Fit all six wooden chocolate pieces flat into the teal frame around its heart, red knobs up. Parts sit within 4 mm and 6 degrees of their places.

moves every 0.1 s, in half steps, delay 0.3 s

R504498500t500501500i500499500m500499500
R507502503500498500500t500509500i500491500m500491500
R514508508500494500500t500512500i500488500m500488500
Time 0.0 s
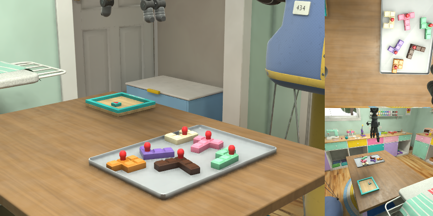C516 R479522521501600500564500423152t500408677i515590678m485590678e492417631

R526518520500484500500t500511500i500489500m500489500
R542532534500476500500t500509499i500490499m500490499
R555546544499470502500t500507500i500489500m500489500
R563560550500464500500t500506500i500489500m500489500e479512532
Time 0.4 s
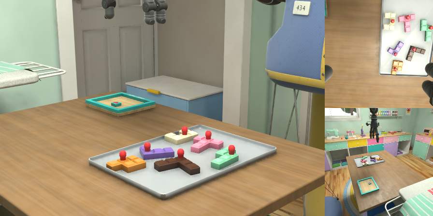C516 R481523522501600500567500425140t500418677i515580679m485580679e492418632

R568574555500460500500t500506500i500496500m500496500e476516529
R569584555500458500500t500507500i500496500m500496500e472524523
R569584555500460500500t500499500e472528518
R568576555501460498500t500507501i500489500m500489500e476526513
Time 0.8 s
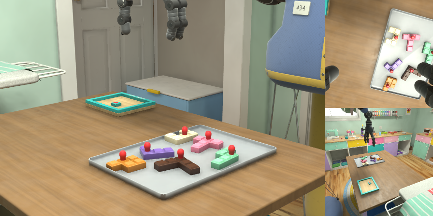C516 R493535532500600500583500444119t500427677i515568678m485568678e488419639

R564562553501462498500t500502500i500499500m500499500e479522512
R557550548501466498500t500510500i500494500m500494500e482518510
R545536536500474500500t500500499i500505500m500505500e489514506
R530522522500484500500e491510505
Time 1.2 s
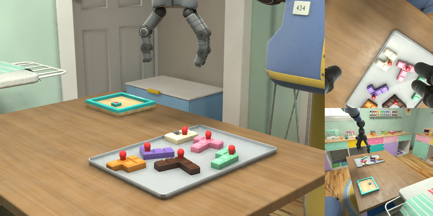C516 R507553544499600500596501471108t500432678i515562678m485562678e483423643

R517510512501492498500
hold
hold
hold
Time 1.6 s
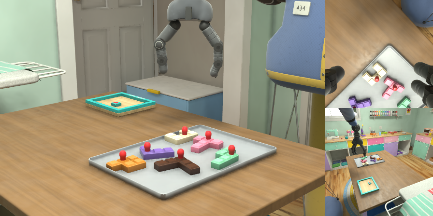C516 R515560550499600500599501487108t500434677i515564678m485564678e482425644

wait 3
R505496498
hold
hold
R503498499t500502500
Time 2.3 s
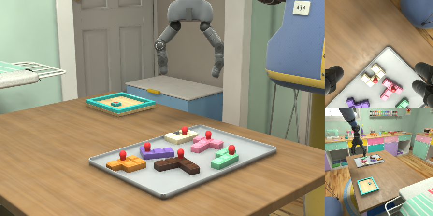C516 R515560551500600500599500488110t500433677i515565678m485565678e481425644

R497502492500504500500t500511500i500492500m500492500
R491506481500508500500t500513500i500489500m500489500
R481514460500516500500t500510500i500489500m500489500
R472522441499526502500t500505500i500489500m500489500e495526452
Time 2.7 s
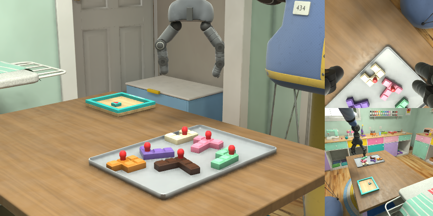C516 R516560550500600500599500488109t500434677i515565678m485565678e481425644

R463532426499532502500t500503500i500489500m500489500e495534438
R458540418499534502500t500503500i500488500m500488500e494544431
R455548414499536502500t500505500i500488500m500488500e493554429
R457552415497538501500t500511500i500488500m500488500e494558430
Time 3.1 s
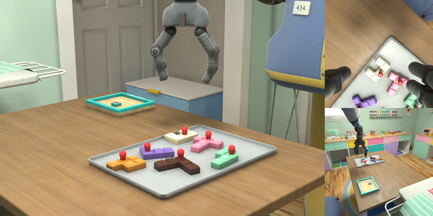C516 R511563543500600500597500476086t500446677i515554678m485554678e481429637

R455548414497538501500t500512500i500488500m500488500e496558430
R456544417497538501500t500512500i500487500m500487500e500556432
R460536423499534502500t500512500i500487500m500487500
R466526434498528504500t500512500i500487500m500487500
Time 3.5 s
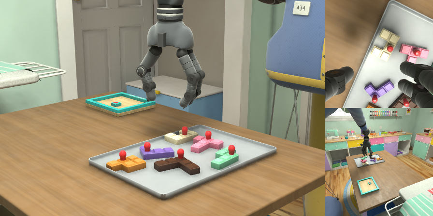C516 R501573525501600501587500451067t500451677i515540678m485540678e480439621

R477516454497520503500t500512500i500494500m500494500
R488508473497514501500t500513500i500494500m500494500
R494502489t500503499i500496499m500496499
R500498496t500509497i500489497m500489497
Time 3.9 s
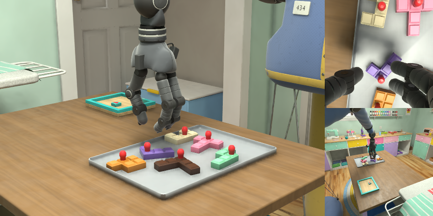C516 R492582508501600501573500431037t500466677i515525679m485525679e481449608

Rt500502499i500498499m500498499
R504498500499500502500t500511497i500493498m500493498
Rt500499501i500503501m500503501
R503498499t500502500i500498500m500498500
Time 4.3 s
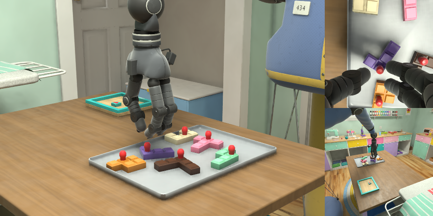C516 R490584505501600500568500427020t500476676i515518678m485518678e481452605

R497504497t500497502i500504501m500504501
R495514496i500503501m500503501
R497524497
R499530497
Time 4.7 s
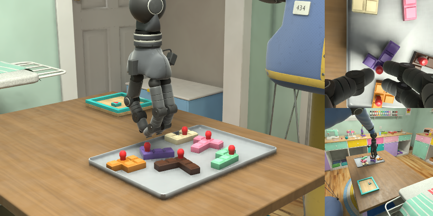C516 R490584505500600500568500427012t500481675i515516677m485516677e481452605

R500528500e499520488
R502522501
R502512501
hold
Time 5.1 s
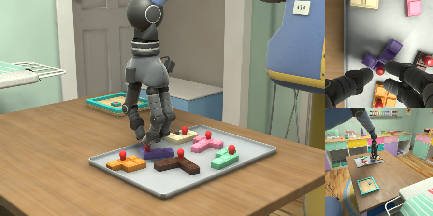C516 R489589504500600500568500427016t500480676i515518678m485518678e480455604

hold
hold
Rt500504500i500495500m500495500
hold
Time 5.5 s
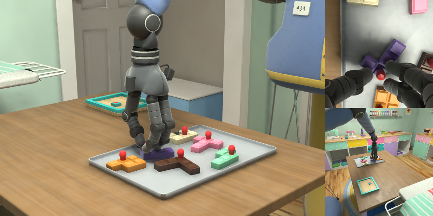C516 R488592504500600500568500427016t500480676i515518678m485518678e480457603

Rt500504500
Rt500504500i500495500m500495500
Rt500504500i500495500m500495500
Rt500504500i500495500m500495500
Rt500499500i500495500m500495500
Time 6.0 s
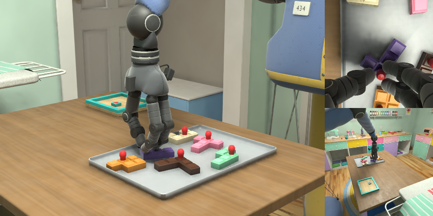C516 R488592504500600500568500427008t500483676i515514678m485514678e480457603

Rt500502499i500498499m500498499
Rt500503498
Rt500506498i500497498m500497498
R504494500t500505499i500497499m500497499
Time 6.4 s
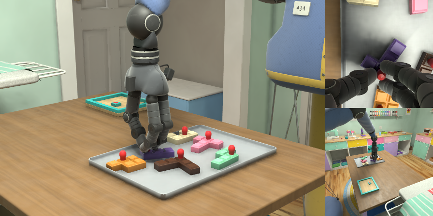C516 R488592504500600500568500427003t500485677i515510679m485510679e480457603

R504486500
R503476499
R502466501
R502458501
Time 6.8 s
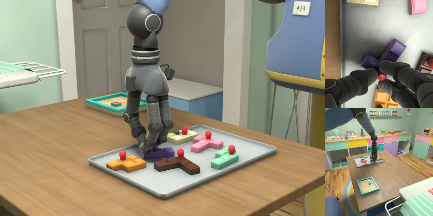C516 R489592504500600500568500427000t500487676i515510678m485510678e480457603

R502456501
R503466499
R503482499
hold
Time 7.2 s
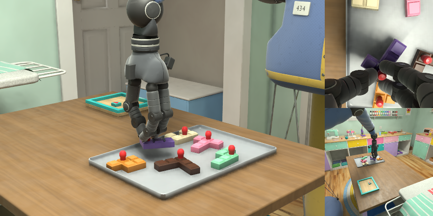C516 R488585504500600500568500427000t500487676i515510678m485510678e480453605

hold
R503494512500492500500e499492506
R502492529500484500500
R500486559500470500500
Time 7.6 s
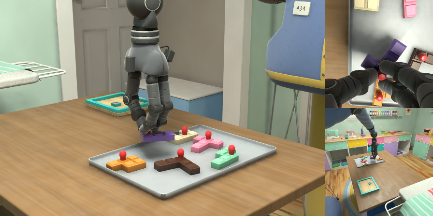C516 R488582504500600500568500427000t500487676i515510678m485510678e481451606

R497486584500456500500
R494480605500442500500e481458586
R497478619503434499500e484454594
R497478624503432499500e485456601
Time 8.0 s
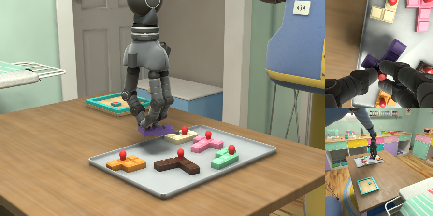C516 R488580513500600500580500439000t500487676i515510678m485510678e480448611

R497482624503432499500e486462603
R494488625503432499500e491468603
R494492625503430499500e493474604
R495496623503432499500e493480604
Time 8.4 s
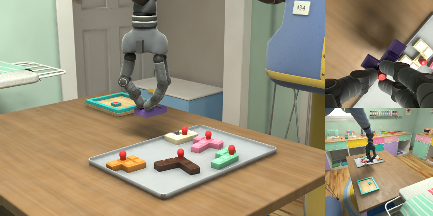C516 R487576538500600499599500483000t500487676i515510678m485510678e476437632

R495502623502432501500e493486602
R495508623502432501500e493494602
R496514625503432499500e494500605
R496518625503432499500e496508606
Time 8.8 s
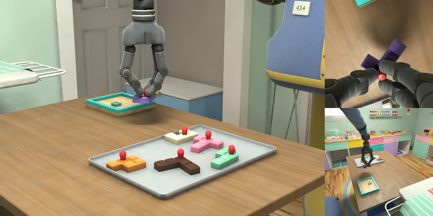C516 R486576565500600499594500534000t500487676i515510678m485510678e475431656

R496520621502432501500e499514605
R496520610502438501500e496526601
R497516595504448502500e487544597
R498510567504462502500e482556580
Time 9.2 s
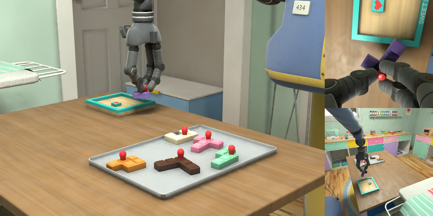C516 R485579592501600499566500575000t500487676i515510678m485510678e475430679

R502506540503478499500e481554557
R501502518503490499500e488534527
Re494514508
hold
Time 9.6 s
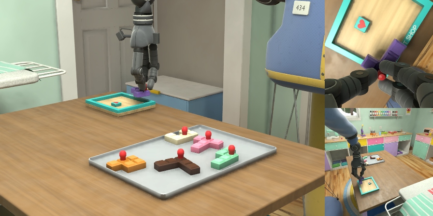C516 R484583610500600499536500593000t500487676i515510678m485510678e473438701

hold
R501502494501498503500e490516498
R498506490501494503500e484528497
R497508492500496500500e486530502
